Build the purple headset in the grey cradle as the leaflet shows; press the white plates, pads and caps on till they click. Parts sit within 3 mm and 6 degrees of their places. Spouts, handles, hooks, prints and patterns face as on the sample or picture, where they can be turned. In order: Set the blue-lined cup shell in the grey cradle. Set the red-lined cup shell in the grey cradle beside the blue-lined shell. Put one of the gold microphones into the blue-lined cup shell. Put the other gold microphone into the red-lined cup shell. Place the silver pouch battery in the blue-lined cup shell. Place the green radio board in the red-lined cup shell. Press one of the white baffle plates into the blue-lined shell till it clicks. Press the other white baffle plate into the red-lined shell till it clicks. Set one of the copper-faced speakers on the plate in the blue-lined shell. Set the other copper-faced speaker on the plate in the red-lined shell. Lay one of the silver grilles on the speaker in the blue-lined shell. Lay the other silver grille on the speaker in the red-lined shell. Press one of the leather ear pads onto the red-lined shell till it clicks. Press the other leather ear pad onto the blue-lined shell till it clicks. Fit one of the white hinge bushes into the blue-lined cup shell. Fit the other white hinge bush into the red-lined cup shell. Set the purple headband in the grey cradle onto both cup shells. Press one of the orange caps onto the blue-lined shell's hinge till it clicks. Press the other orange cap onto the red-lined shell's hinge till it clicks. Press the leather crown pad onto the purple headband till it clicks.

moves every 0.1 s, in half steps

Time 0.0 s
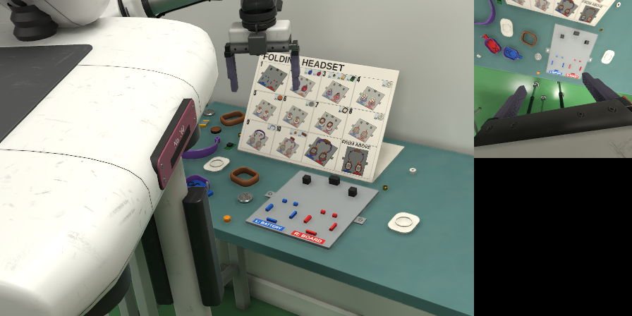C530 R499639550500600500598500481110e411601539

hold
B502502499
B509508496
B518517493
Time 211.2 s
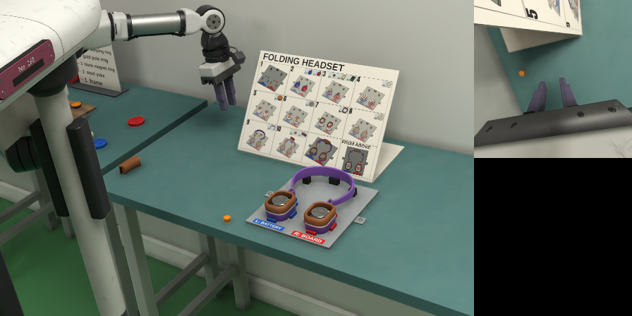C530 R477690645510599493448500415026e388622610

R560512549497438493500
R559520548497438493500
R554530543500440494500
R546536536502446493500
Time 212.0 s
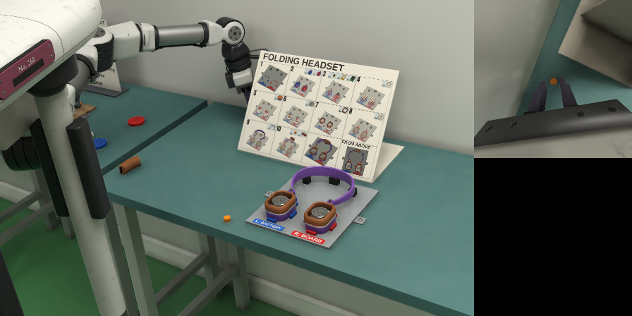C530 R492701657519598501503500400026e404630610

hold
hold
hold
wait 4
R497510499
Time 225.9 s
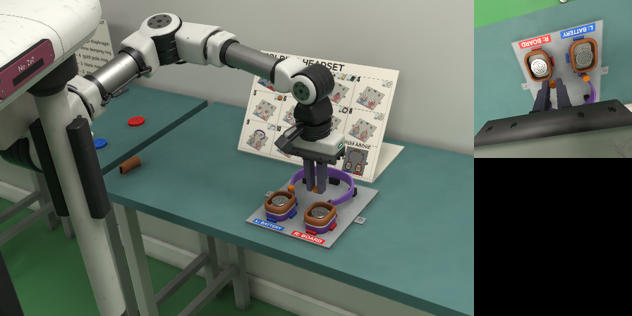C530 R522691535499600500418499558013e448621589

R551522497
R526518501
R509512501
hold
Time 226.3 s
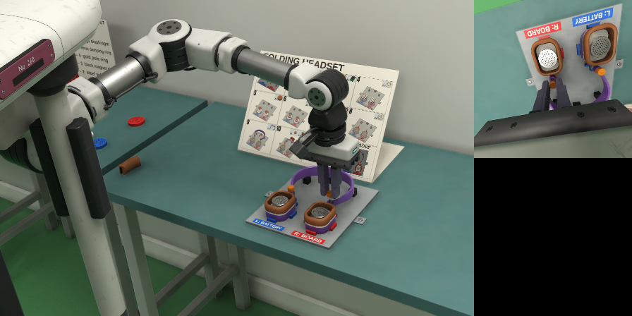C530 R527694535500600500418500558013e452624585

R500502500
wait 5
R500502500
R498504501
R498508501
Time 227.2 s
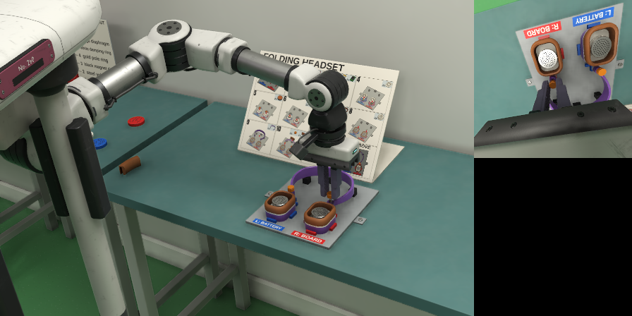C530 R527695535500600500418500558013e452624585

R500510500
R500512500
R500512500
R500508500
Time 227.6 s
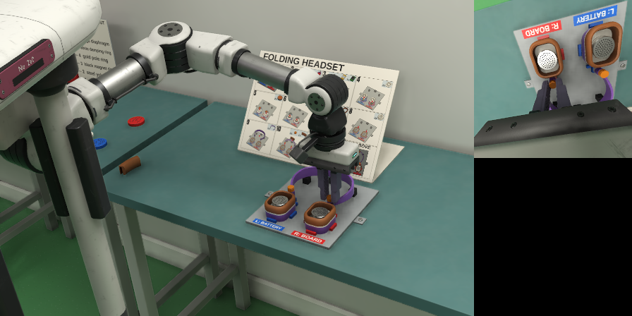C530 R527697535500600500418500558013e453625585

R500504500
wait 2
R500514500
R500522500
R497530499
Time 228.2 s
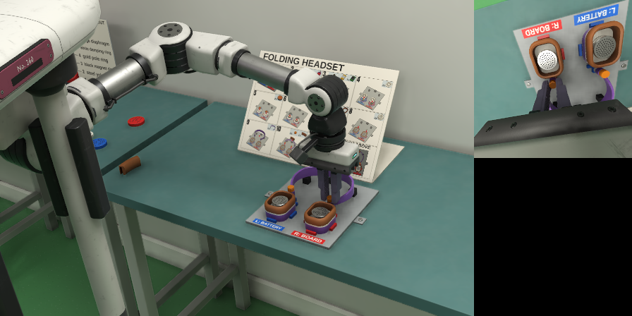C530 R527697535501600500418500558013e453626585

R497538499
R498540501
hold
hold
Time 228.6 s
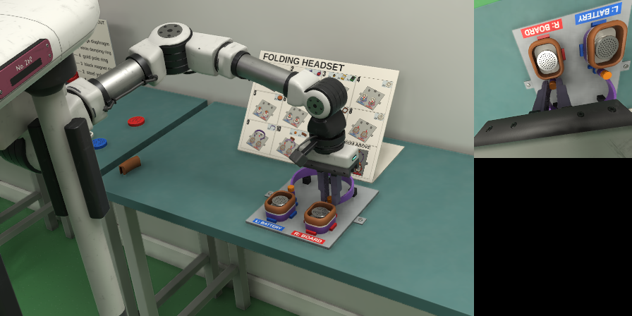C530 R527698535501600501418501558013e453626585

hold
R498516501
R498502501
R498500501
R498500501501500502510
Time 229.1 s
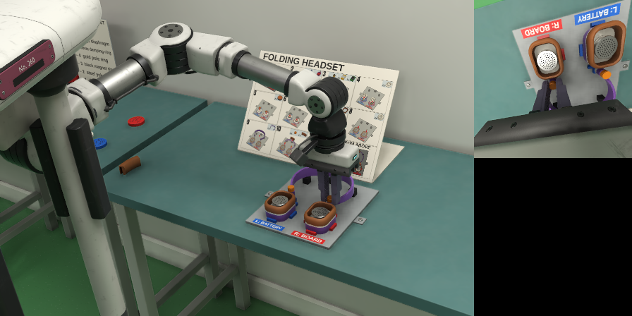C530 R527698535500600500418500558013e453626585

R498500501500500500504
R500502500
hold
hold
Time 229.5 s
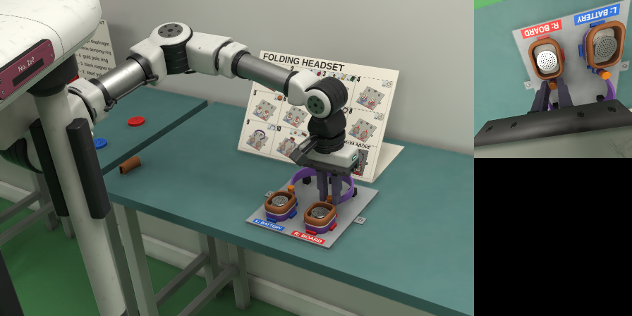C530 R527698535500600500418500558017e452626585

hold
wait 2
R500486500
R500472500
hold
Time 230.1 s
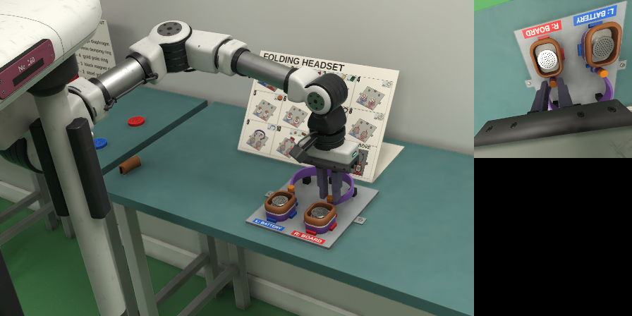C530 R527696535501600500418500558017e452624585

hold
hold
R500500500500500500482
hold
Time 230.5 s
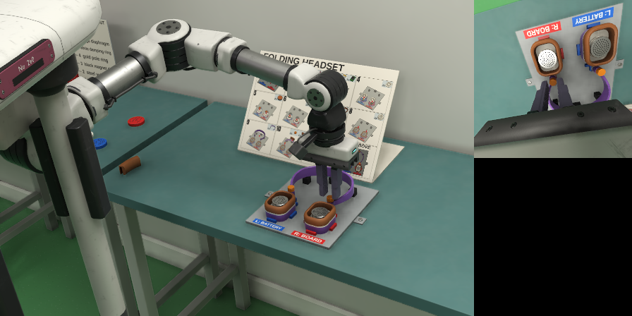C530 R527695535500600500418500558017e452624585

hold
hold
hold
hold
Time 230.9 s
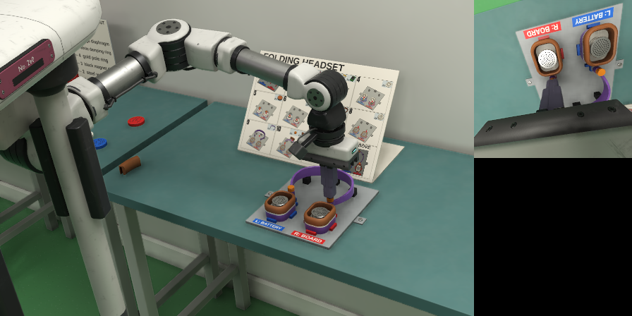C530 R527695535500600500418500558000e452624585

R500510500
R500522500
R500530500
R498534501
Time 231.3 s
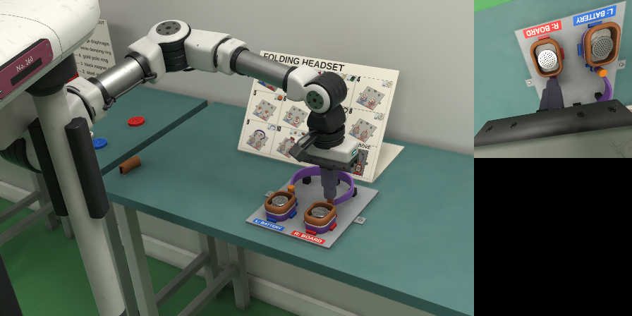C530 R527696535501600500418501558000e452625585

R498538501
hold
R498538501
Re504524500
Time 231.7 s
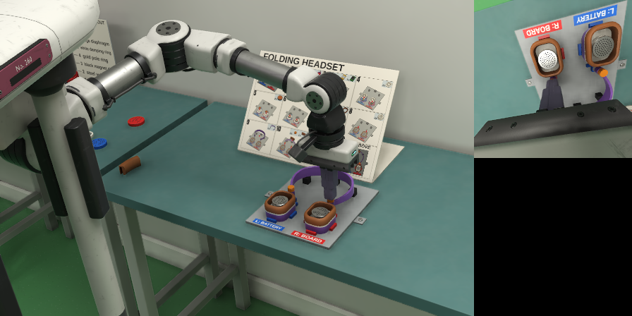C530 R527696535502600501418501558000e452625585

hold
hold
hold
R497520499
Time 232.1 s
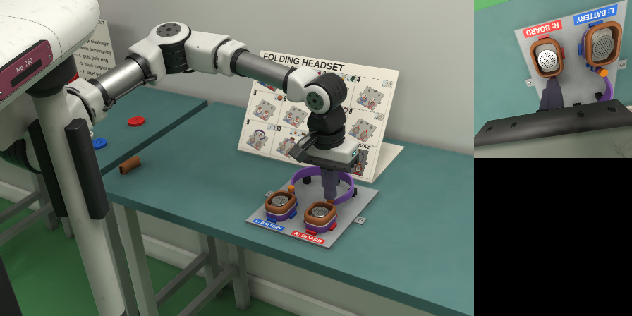C530 R527696535501600501418501558000e452626585

R494500502
R486472508
R472444515498500501529
R444444533500502500500
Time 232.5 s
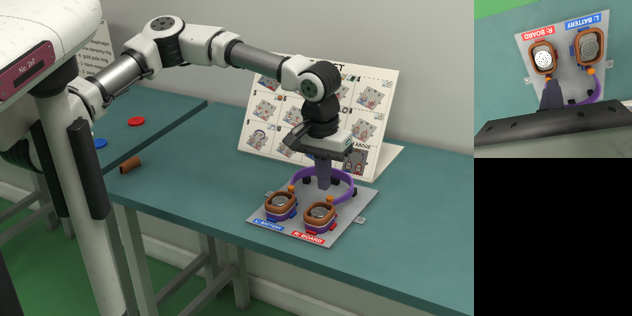C530 R524690537501600500418500558000e449622587

R418466549
R405486559500504500500
R402494558
R400498558499504503500
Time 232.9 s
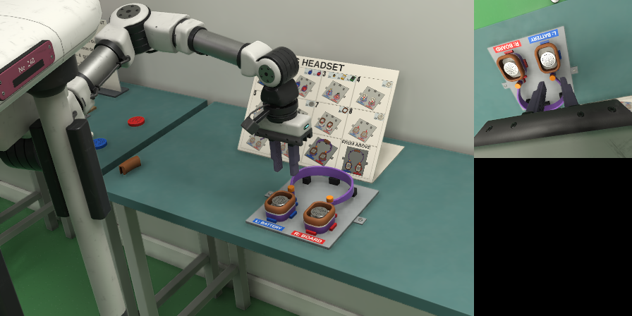C530 R503686549501600500420501560029e431617599

R401500560
R401500560500504500500e391500539
R402500558e386504532
R402502558500504500500
